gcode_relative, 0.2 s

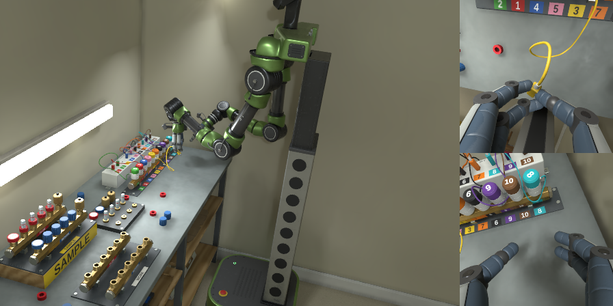R 499 -274 142, 57 0 -82, -14 -98 -10, 50, tips 0 -34 146, 12 33 147, -12 33 147. L 492 12 190, -12 16 -98, 1 -99 -16, 0, tips 0 7 142, 12 -13 146, -12 4 141. Base. Camera -161 1931 1119, 18 -89 -41, -96 -24 10

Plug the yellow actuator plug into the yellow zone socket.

T1 G91 G1 X0.0 Y0.0 Z0.0 A0.0 B0.0 C0.0 S50.0
T2 G91 G1 X42.9 Y-2.6 Z19.7 A-2.2 B-6.9 C1.3 S0.1
T2 M100 (thumb) 0.0 10.3 7.1
T2 M100 (index) 0.0 -7.0 6.0
T2 M100 (middle) 0.0 -7.3 5.1
